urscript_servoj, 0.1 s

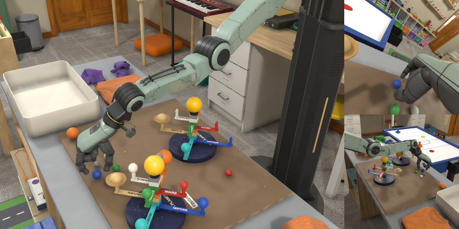R joints -31 55 33 -20 -57 34, 795 386 807, 0 0 -100, 100 6 0, 26, tips 19 25 148, 19 88 150, 8 52 90, -13 48 80. Torso joints 570. Base. Camera 691 1274 1543, -13 -84 -53, -99 16 0
servoj([-0.5459, 0.9599, 0.5844, -0.3484, -0.9890, 0.5974])
rq_move(197)
set_thumb([0.019, 0.025, 0.148])
set_index([0.019, 0.088, 0.150])
set_middle([0.008, 0.052, 0.090])
set_ring([-0.013, 0.048, 0.080])
set_torso([0.570])
set_base([0.000, 0.000, 0.0000])

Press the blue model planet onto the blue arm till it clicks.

servoj([-0.5505, 0.9758, 0.5240, -0.3626, -0.9461, 0.6239])
set_thumb([0.019, 0.024, 0.149])
set_index([0.019, 0.087, 0.150])
set_middle([0.008, 0.053, 0.089])
set_ring([-0.013, 0.048, 0.079])
set_base([0.000, 0.000, 0.0002])
